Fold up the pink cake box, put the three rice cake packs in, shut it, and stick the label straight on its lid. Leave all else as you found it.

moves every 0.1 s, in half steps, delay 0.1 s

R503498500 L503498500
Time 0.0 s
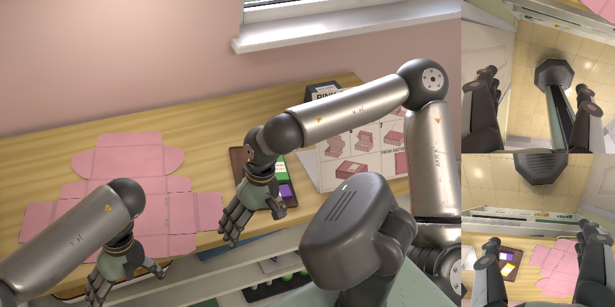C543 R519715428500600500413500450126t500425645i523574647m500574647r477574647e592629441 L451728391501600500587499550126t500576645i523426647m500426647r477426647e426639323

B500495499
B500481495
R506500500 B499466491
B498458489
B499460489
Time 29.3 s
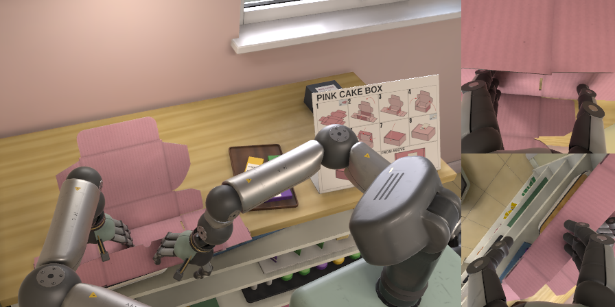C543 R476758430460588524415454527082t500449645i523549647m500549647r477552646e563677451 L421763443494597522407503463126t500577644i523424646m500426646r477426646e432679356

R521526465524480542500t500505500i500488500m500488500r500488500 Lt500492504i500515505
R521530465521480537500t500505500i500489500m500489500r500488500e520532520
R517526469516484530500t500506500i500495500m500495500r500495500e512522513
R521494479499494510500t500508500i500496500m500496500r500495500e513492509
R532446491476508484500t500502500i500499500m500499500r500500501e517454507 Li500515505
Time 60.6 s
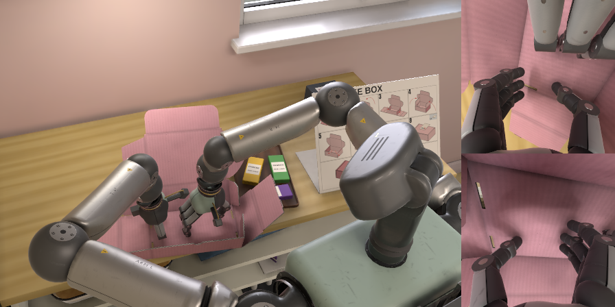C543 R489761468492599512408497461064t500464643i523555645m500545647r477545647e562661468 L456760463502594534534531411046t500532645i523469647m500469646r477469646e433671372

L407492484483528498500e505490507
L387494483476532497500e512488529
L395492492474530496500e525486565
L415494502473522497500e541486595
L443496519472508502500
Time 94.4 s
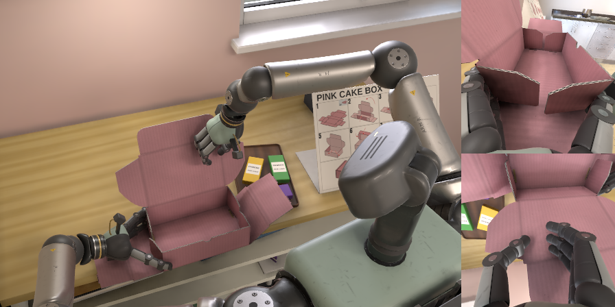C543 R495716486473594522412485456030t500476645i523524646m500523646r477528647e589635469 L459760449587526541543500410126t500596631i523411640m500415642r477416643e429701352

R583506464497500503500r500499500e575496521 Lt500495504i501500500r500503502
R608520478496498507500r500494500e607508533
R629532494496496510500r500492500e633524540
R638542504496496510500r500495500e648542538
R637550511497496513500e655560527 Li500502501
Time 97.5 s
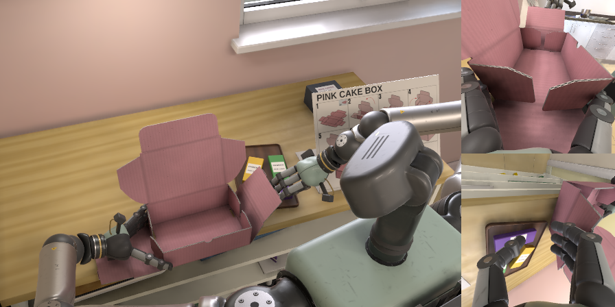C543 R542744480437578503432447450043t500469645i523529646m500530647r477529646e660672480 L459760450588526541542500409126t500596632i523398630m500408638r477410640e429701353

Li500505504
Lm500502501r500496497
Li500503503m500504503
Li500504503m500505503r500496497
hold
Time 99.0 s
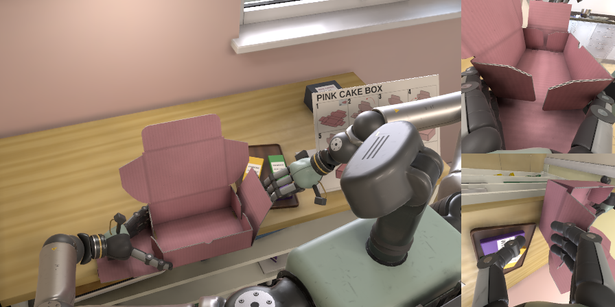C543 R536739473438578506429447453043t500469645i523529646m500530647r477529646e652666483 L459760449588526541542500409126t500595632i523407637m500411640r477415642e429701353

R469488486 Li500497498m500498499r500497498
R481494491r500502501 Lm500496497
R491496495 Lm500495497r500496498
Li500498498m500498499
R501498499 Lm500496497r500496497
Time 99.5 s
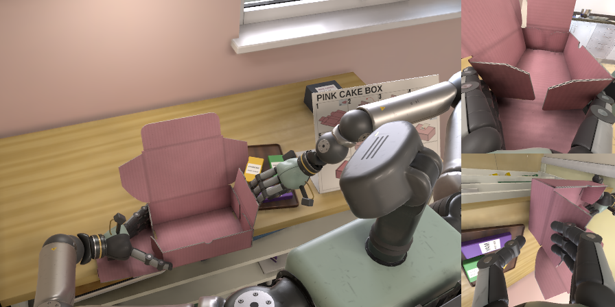C543 R528736470438578506429447453043t500469645i523529646m500530647r477530647e642661485 L459760449588526541542500409126t500595632i523404635m500409639r477415642e429701352

Li500499500m500496497
Li500501501m500501501r500501501
Rr500500499
Li500502502
R499498499r500499499 Li500504503m500502501
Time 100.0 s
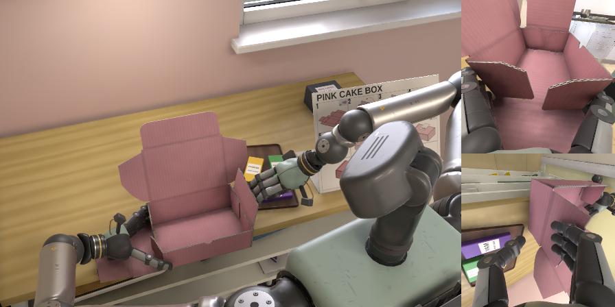C543 R528736470438578506429447453043t500469645i523529646m500530647r477530647e642661485 L459760449588526540542500409126t500595632i523402633m500407638r477412641e429701353

R493494496
R485492492
R478492489 Li500503503
R471494488501500499500 Li500504503
R465498488503500497500 Li500503502
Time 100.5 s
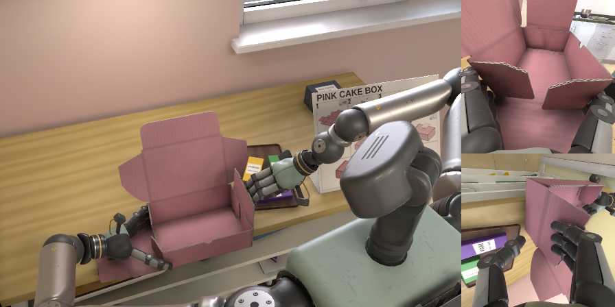C543 R524735469438578506429447453043t500469645i523529646m500529647r477529646e638659486 L459760450588526541542500409126t500595632i523404635m500410639r477413642e429701352

R465504491502500494500
R468508491504500493500i500502501e441478501
R474512493504500493500
R480518496504500493500i500504501
R484524497505502491500
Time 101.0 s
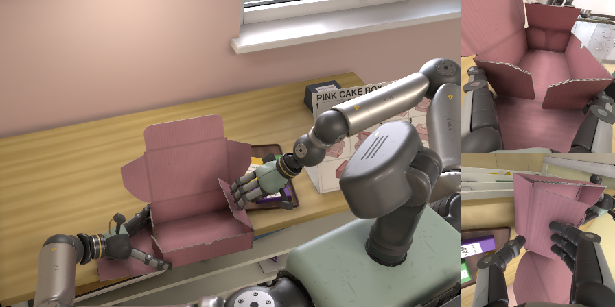C543 R515737466442581508427453451043t500469645i523526646m500529647r477529646e623655487 L459760449587526541542500409126t500595632i523408638m500410639r477414642e429701352

R490528496505504488500i500505501
R493528493505504488500
R496526489505504488500i500503501
R499524489505504491500
R498522490504504493500i500502501
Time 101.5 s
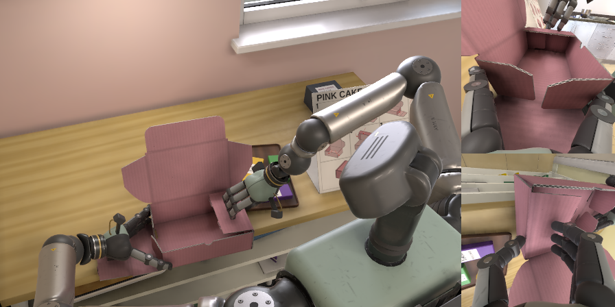C543 R512744465451586513421462451043t500469645i523530646m500529647r477529646e609653486 L459760449588526541542500409126t500595632i523409639m500410639r477414642e429701352

R498516493502502494500i500501501
R500510494i500500501 Li500496497
Ri500499501
Ri500498500
Ri500497500 Li500496497
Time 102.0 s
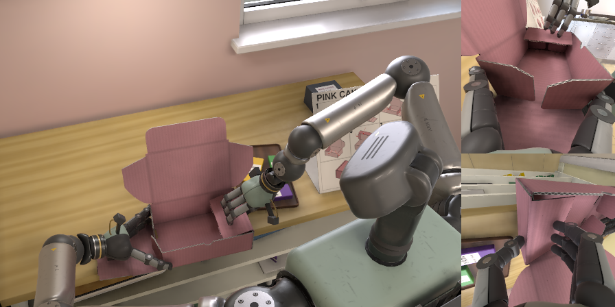C543 R512746464455588515419466452043t500468645i523533647m500529647r477529646e604653485 L459760449588526541542500409126t500595632i523409638m500410639r477413642e429701352

Li500496497
Rt500501501i500496500 L504498501500502500500i500496497
L507498501500504500500i500496497r500498499
Ri500495499 L509498502500508500500i500496497r500497498
L509498502500510500500r500498499
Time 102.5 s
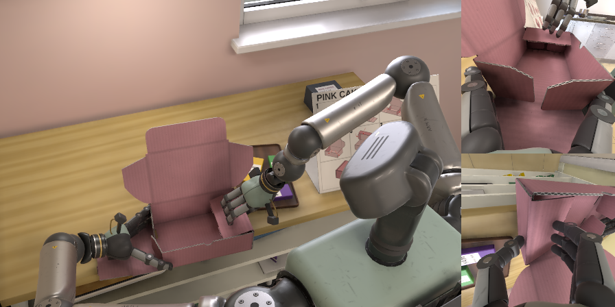C543 R512746464455588515419467452044t500468645i523532648m500529647r477529646e604653485 L460760449589526538540500408126t500595632i523405636m500410639r477412641e429701354

Ri500494499 L507498504500508500500r500501500
L506498502i500498499r500501501
Ri500493498 L507498501500502500500i500497497m500503502r500502501
Li500496497m500504503r500503502
Rt500502500i500493498 L506498500i500496497r500504503
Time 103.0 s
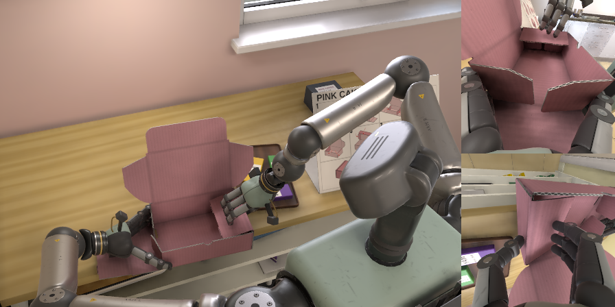C543 R512746464455588516419467452044t500468645i523531647m500529647r477529646e603653485 L460760450590526535536500407126t500595632i523402633m500409638r477412641e429700358

Ri500493499
Li500501501r500505503
Rt500510499i500490500m500495500r500495500
Rt500515499
Rt500519498
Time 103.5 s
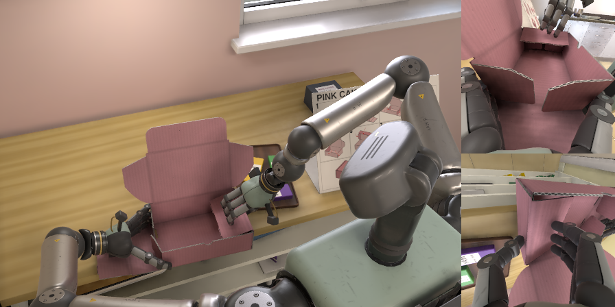C543 R512746464455588515419467452041t500469645i523530647m500528647r477528646e603653485 L460760450590526535536500407126t500595632i523401632m500410639r477414642e429700358

Rt500519497
Rt500520496i500492499 Li500502502m500499499r500496497
hold
Lr500496497
Lr500496497
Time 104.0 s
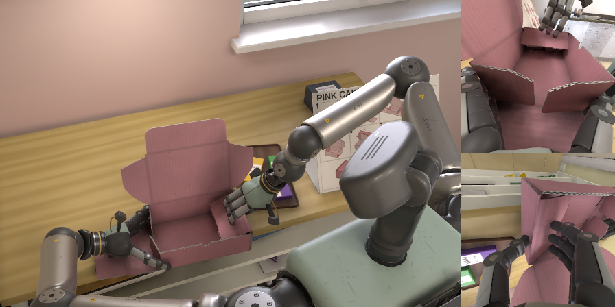C543 R512747464456588516418467452029t500478646i523529648m500525646r477525646e604653485 L459760450590526535536500407126t500595632i523402634m500409638r477412641e429700358

Lr500496497
Lm500501501r500496497
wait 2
R497506495500504497500
R497512495501510490500
R498520493502516483500e438488480
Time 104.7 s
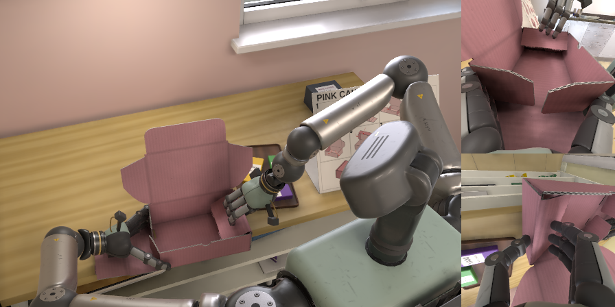C543 R513748464458589517416469455027t500480645i523529648m500525646r477525646e602653485 L459760450590526534536500407126t500596632i523402634m500408638r477411640e429699358

R499530492500518479500e425492473
R498534490501516477500
R496538489501512477500 Lr500499500
R495544490500510476500 Li500502501m500503501r500498498
R494544489500508476500 Li500501501m500503502
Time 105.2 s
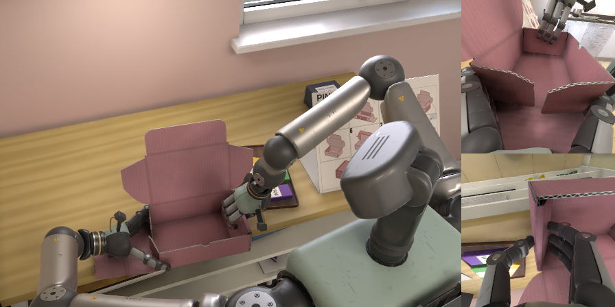C543 R513752464480595524406489467020t500487642i523522646m500525646r477525646e586649478 L459760450590526534535500406126t500596631i523402634m500408638r477411640e429699359

R492540491500504479500 Li500501501m500504503r500502502
R492540491499502480500t500484503 Lr500504503
R495542490499502486500t500476504 Li500503502m500505504
R497536495t500474503
R503510500501500499500t500474501 Li500501500m500497498
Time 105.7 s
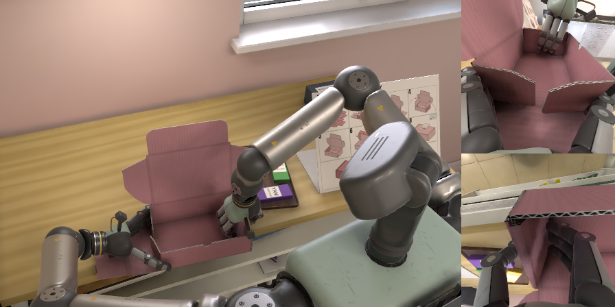C543 R512759462497597524404505472035t500472645i523520646m500525646r477525646e572653472 L460760450591525534535500406126t500596631i523404635m500410639r477413641e429700359

Rt500496500 Li500498499
Rt500509499 Li500499499m500496497r500502501
Rt500515499 Lr500503502
Rt500512499 Li500499500m500501500r500504502
Rt500501499i500501500m500499500 Li500500501
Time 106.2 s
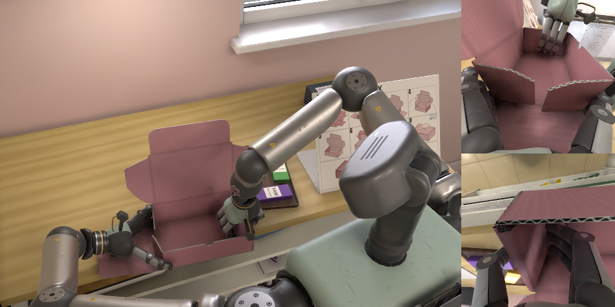C543 R512759463498597525404505472039t500468645i523520646m500525646r477525646e571653472 L461760450590526534535500406126t500595632i523404635m500407637r477414642e429700358

R506500500t500501500m500495500r500496501
R507500501
R509500502t500501500m500495500r500496500 Li500499500m500496497r500500501
R511500502t500499500m500495500r500494500 Li500497498r500502502
Rt500499500m500495500r500494500 Li500497497
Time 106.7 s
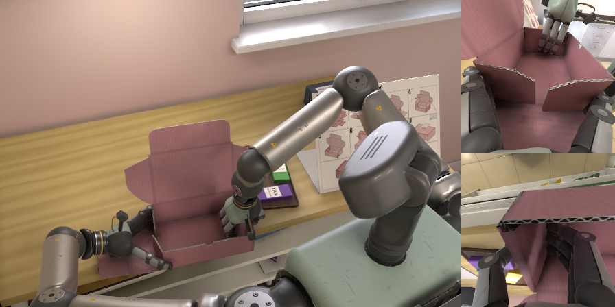C543 R513759463498597525404505472032t500470645i523522646m500520647r477521647e572653472 L461760450590526534535500406126t500595632i523405635m500409639r477414642e429700358

R509498502499500501500i500501500m500500499 Li500499499m500496497r500501501
R507498501499498504500m500501500r500495500 Lr500499500
R508498499498498509500r500497500 Lm500497498r500498499
R508498499495496514500t500511498i500495499m500493499r500494498 Lr500496497
R510496501494494519500t500521493i500489497m500487496r500489495 Lm500499499
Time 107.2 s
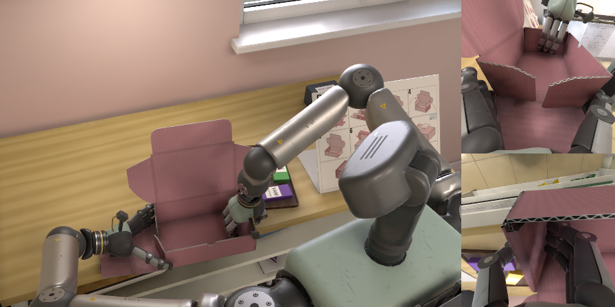C543 R514759463493597523405500470033t500469645i523523646m500520647r477516648e576653475 L461760450590526534535500406126t500595632i523403634m500408638r477415643e429700358

R511496502493494523500t500529489i500485495m500484494r500485493e559504530 Lm500501500r500496497
R510496501492496525500t500523490m500486494r500486494 Lm500502501r500496497
R508496499494496519500t500522491i500486496m500484494r500484494 Lr500500501
R506496500497496513500t500518493i500488496m500485495r500484494
Ri500490497m500487496r500486495
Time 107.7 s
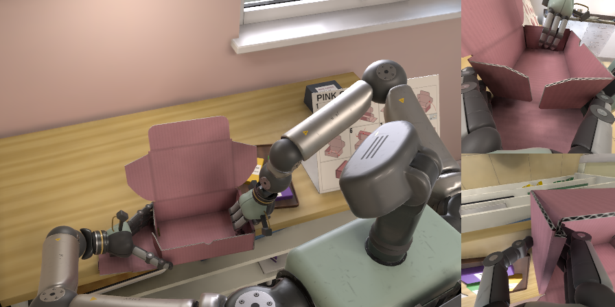C543 R516759463474595517408480466005t500486640i523511643m500509644r477507644e591654482 L461760450590526534535500406126t500594633i523403634m500408638r477411640e429700358

R501498499497500503500t500514495i500492498m500489497r500488496 Lm500502501
R501498499499500501500t500515494m500489496r500487495 Lm500504503r500502501
Rt500516494i500492498m500489496 Lr500503502
Rt500517493i500492497m500488495r500487494 Lm500504503r500504502
R500498503500498500500 L504498498r500504502
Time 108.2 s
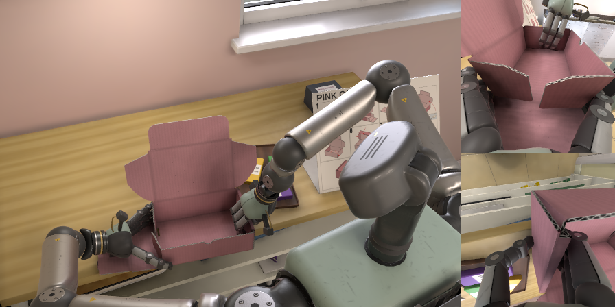C543 R516759463472595516409478466004t500485642i523509644m500507645r477506645e593655484 L460760450590526534535500406126t500594633i523403634m500409639r477413641e429700358

R496500507500496500500t500518492i500491497m500488495r500486494 L504498498500498500500m500503502r500504502
R492500515501492501500 L504498498500494500500m500502501
R490498520501488501500 L505498497500492500500m500501500r500504503
R489496522499488501500 L505498497500492500500m500500499
R489496522499488501500 L505498497500492500500r500504502
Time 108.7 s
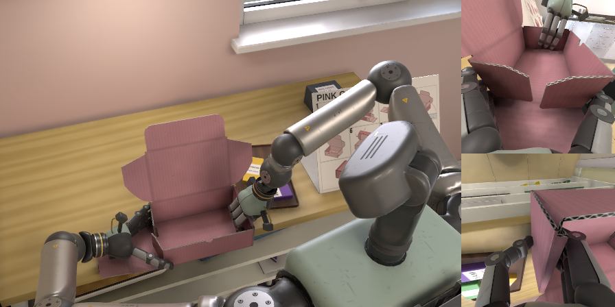C543 R514759467471595514411479459004t500485642i523508645m500506645r477505645e594656484 L460760450588526539541500409126t500594633i523403634m500409638r477414642e429701354

R489498522501488501500 L505498497500492500500m500501501
R490498518501490501500 L505498497500494500500
R492498509499494501500 Lm500504503r500496497
R495498503499496501500 Lm500501501
hold
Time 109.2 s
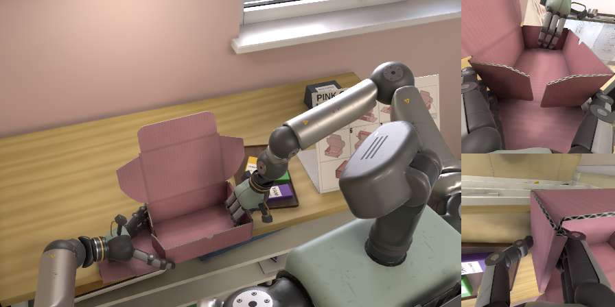C543 R512759471470595511415479452004t500485642i523508645m500506645r477504645e596657485 L459760450585527545547501412126t500594633i523403634m500409639r477414642e429702348

Lr500496497
Li500501501r500496497
Li500503502m500504503r500496497
R501498499501500501500t500517493i500493496m500490495r500489495 Lr500497498
R501498499506502500500t500513495i500495497m500492496r500491496 L507498501i500501501m500502501r500499500
R501498499510502498500t500510497i500496498m500494497r500493497 L506498502500508500500i500499500m500500499
